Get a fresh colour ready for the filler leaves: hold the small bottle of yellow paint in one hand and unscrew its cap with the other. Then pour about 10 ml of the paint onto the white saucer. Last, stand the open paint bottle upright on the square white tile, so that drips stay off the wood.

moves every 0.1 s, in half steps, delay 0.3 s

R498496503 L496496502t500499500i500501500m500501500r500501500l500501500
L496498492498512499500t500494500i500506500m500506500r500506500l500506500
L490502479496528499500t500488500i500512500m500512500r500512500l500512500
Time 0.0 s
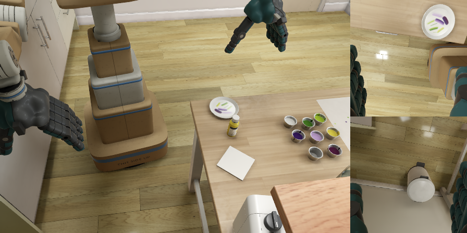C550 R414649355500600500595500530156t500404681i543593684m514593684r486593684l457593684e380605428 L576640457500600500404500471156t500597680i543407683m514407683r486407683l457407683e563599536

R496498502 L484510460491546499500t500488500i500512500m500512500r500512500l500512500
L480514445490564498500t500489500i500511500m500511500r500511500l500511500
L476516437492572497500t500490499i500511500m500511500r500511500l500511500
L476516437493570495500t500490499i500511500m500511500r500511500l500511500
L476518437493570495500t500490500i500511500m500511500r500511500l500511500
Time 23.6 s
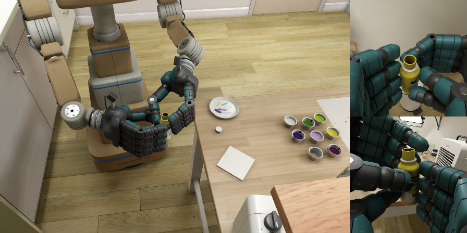C550 R492663374599507485486487402025t500475679i543526684m514526684r486526684l457526684e391630454 L498654377471529409405504531028t500530681i543477684m514477684r486477684l457477684e498646518

Lt500477491i500510497m500511497r500511497l500510497
L499498502
hold
hold
Rt500520493i500489497m500489497r500489497l500490497
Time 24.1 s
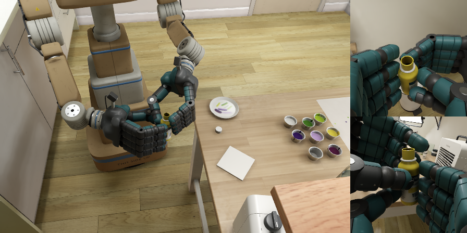C550 R493663374599507485486487402025t500475679i543526684m514526684r486526684l457526684e391630454 L498654377472529409405503531025t500526678i543475682m514475682r486475682l457475682e497646518

Rt500508498i500496499m500496499r500495499l500496499
Rt500499500i500501500m500501500r500501500l500501500
Rt500499500
Rt500499500i500502500m500502500r500502500l500502500
Rt500498500i500502500m500502500r500502500l500502500 Lt500479493i500509498r500510497l500509498
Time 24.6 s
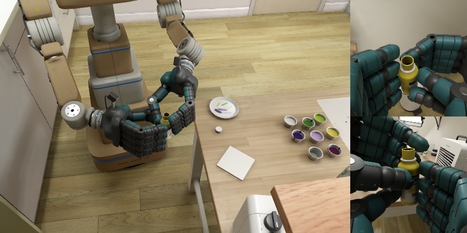C550 R493663374599507485486487402026t500474679i543526684m514526684r486526684l457526684e391630454 L498654377472529408405503530025t500526678i543475682m514475682r486475682l457476682e497646518

Rt500497500i500503500m500503500r500504500l500503500 Lt500484495i500507498m500508498r500508498l500507498
Lt500486496i500506499r500507498l500506499
Rt500497500r500502500
Rt500497500
Rr500500499 L499496502
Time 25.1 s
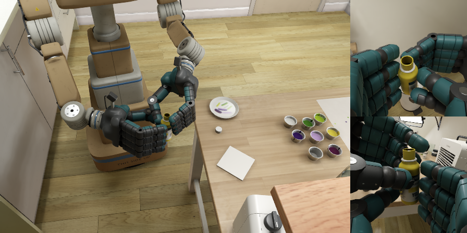C550 R492663374599507485486487402032t500471679i543530684m514530684r486530684l457530684e391630454 L498654377472529409405504531025t500526678i543475683m514475683r486475683l457475683e497646518

R489494505t500492500i500505499m500505499r500505499l500505499 L521500505499500497500
R478494507t500487500i500511499m500511499r500511499l500511499 L552504509501500496500
R467494509t500482501i500516500m500516500r500516500l500516500 L580512532502500490500
R459490510t500479501i500518500m500518500r500518500l500518500 L595518556504500483500t500486496
R455490512t500480500i500517500m500517500r500517500l500517500 L592524578506500480500
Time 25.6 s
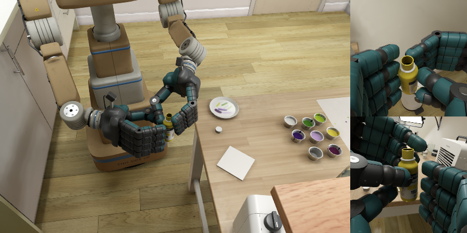C550 R491663374599507485486487402040t500467680i543533684m514533684r486533684l457533684e390630454 L501655377472529409405505531026t500527679i543475683m514475683r486475683l457475683e499646518

R453492511 L585526588507500476500t500485495i500507498r500508497l500507498
R453494509t500491500 L580530595508500474500t500482494i500508498m500510497r500510497l500508498
R454492507 L579528594509500472500t500479492i500509497m500511496r500511496l500509497
R454492507 L579526594510500468500t500478492i500510497l500510497
R454494510 L579528594512500462500m500512496r500512496
